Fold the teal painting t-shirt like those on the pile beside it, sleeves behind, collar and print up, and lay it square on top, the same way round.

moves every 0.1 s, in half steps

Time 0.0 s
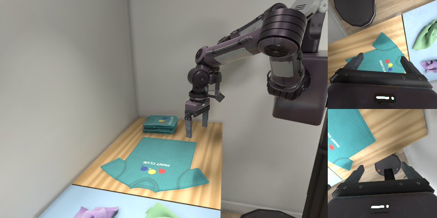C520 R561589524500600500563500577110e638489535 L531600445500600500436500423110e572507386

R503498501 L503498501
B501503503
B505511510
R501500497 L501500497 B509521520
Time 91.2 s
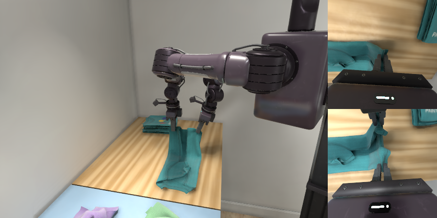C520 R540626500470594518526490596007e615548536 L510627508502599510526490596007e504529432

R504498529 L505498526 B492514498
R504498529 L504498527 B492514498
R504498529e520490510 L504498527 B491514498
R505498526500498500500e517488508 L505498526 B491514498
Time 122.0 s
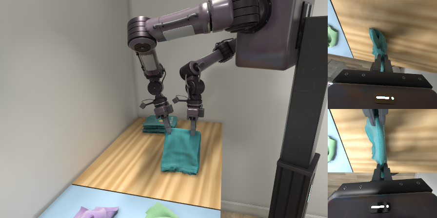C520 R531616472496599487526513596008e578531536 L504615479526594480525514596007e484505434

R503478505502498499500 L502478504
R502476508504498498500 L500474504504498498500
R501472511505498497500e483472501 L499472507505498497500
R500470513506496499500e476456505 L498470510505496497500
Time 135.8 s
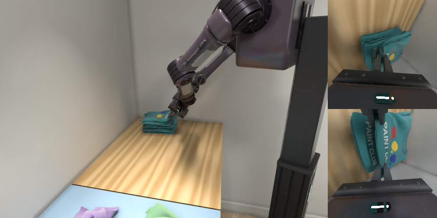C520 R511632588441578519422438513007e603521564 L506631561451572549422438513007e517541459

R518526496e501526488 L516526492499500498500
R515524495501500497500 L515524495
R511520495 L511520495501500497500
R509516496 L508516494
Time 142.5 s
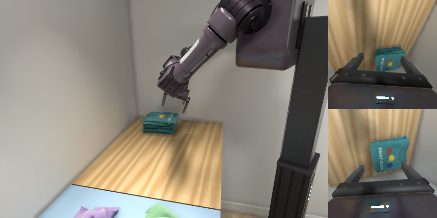C520 R513605566472595511407470521110e598501567 L510605530475593525407470521110e508546438

R481480454497502499500 L482482431489500501500e457464482
R480484452497502497500 L479484426488498499500e424424482
R479486450 L475486417488498499500e423412476
R478488446497500499500 L474490411488498499500e439426464
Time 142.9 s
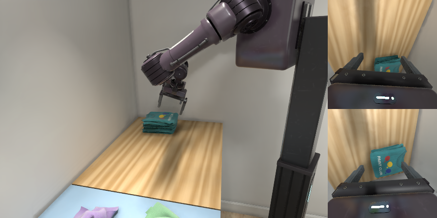C520 R507601555473596509407472523110e592501564 L504601511475595517407471523110e496534432

R479488444497502499500e465498476 L475490408488498499500e456438457
R480490443497502499500 L476492410488500499500e463438453
R482492447 L476494414489500501500e468438453
R485496454497500499500 L481496425491498500500e475444461
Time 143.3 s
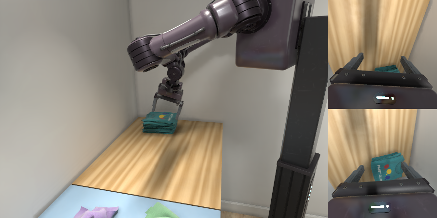C520 R502599543474596507407473524110e586500559 L498600492475596510407473524110e487520421

R488498464497502499500 L485496439493498499500e480450467
R492500473 L488498455e489460476
R495498480 L494498468496500500500e491470486
R500496491500500500500 L499498483e497484497
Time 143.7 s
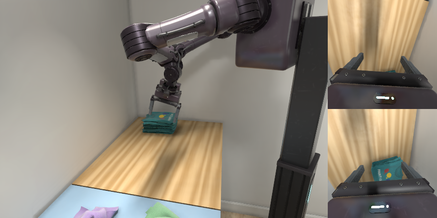C520 R500600537475596507407474525110e582501556 L495599483475597506407474525110e483511415

hold
hold
hold
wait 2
R504498500 L504498500
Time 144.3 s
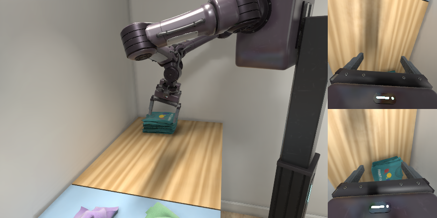C520 R500599537475597507407474525110e582501556 L495599483475597506407474525110e483510415

R505498502 L505498502
hold
hold
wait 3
L504500500
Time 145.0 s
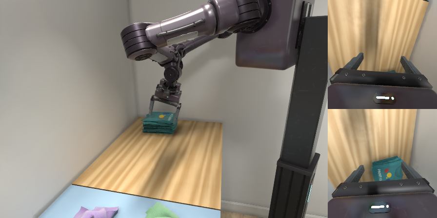C520 R500599538475597507407474525110e582501556 L495599483475597506407474525110e483510415

hold
hold
hold
hold
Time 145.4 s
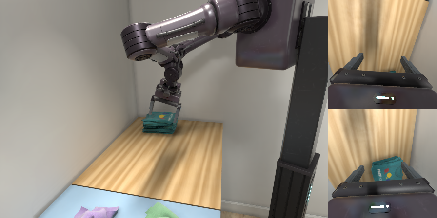C520 R500599538475597507407474525110e582501556 L496600483475597506407474525110e483511415

hold
hold
hold
hold
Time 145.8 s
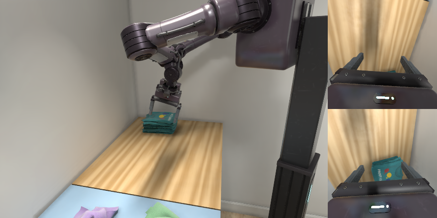C520 R500599537475597507407474525110e582501556 L496600483475597506407474525110e483511415

done
